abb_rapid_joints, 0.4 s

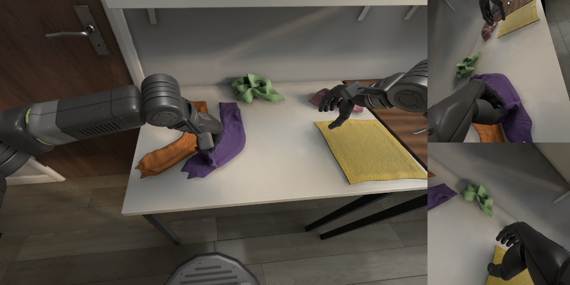R joints 83 81 -64 116 -115 66 -138, 511 -387 113, 8 0 -100, 99 -7 8, 52, tips 15 13 124, 21 80 125, 4 80 125, -13 81 122, -28 83 109. L joints 94 27 -82 111 71 -69 31, 453 -20 65, -5 8 -100, -58 81 9, 0, tips 16 -40 125, 24 -52 126, 4 -50 124, -12 -47 121, -27 -49 109. Torso joints 174. Base. Head -5 42. Camera 163 -9 467, 61 -6 -79, -9 -100 1
T_ROB_R: MoveAbsJ [83.1,80.9,-64.5,115.5,-115.3,66.2,-138.3], vmax, fine, tool0;
T_ROB_R: g_MoveTo 51.8;
T_ROB_R: Set_thumb [15.0,13.2,124.2];
T_ROB_R: Set_index [20.9,79.8,125.5];
T_ROB_R: Set_middle [4.2,80.3,124.9];
T_ROB_R: Set_ring [-12.5,80.7,121.7];
T_ROB_R: Set_little [-27.7,83.0,109.0];
T_ROB_L: MoveAbsJ [94.4,27.2,-82.3,111.3,71.0,-69.1,31.1], vmax, fine, tool0;
T_ROB_L: g_MoveTo 0.0;
T_ROB_L: Set_thumb [15.7,-39.9,124.6];
T_ROB_L: Set_index [23.9,-51.8,125.9];
T_ROB_L: Set_middle [3.7,-49.6,124.5];
T_ROB_L: Set_ring [-12.3,-46.9,121.2];
T_ROB_L: Set_little [-27.1,-49.2,108.7];
Set_torso [174.0];
Set_base [0.0,0.0,0.0];
Set_head [-5.0,41.9];

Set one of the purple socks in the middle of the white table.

T_ROB_R: MoveAbsJ [83.1,80.9,-64.5,115.6,-115.3,66.3,-138.3], vmax, fine, tool0;
T_ROB_R: g_MoveTo 52.0;
T_ROB_R: Set_thumb [15.0,12.7,124.4];
T_ROB_R: Set_index [20.9,80.7,124.9];
T_ROB_R: Set_middle [4.2,81.0,125.1];
T_ROB_R: Set_ring [-12.5,80.4,121.5];
T_ROB_R: Set_little [-27.6,83.1,109.0];
T_ROB_L: MoveAbsJ [98.1,16.1,-82.7,98.1,74.5,-76.9,35.9], vmax, fine, tool0;
T_ROB_L: g_MoveTo 0.5;
T_ROB_L: Set_thumb [18.5,-70.8,109.3];
T_ROB_L: Set_index [19.1,-34.4,117.7];
T_ROB_L: Set_middle [4.9,-43.3,120.9];
T_ROB_L: Set_ring [-12.3,-46.7,121.1];
T_ROB_L: Set_little [-27.0,-49.2,108.7];
Set_base [0.0,0.1,0.0];
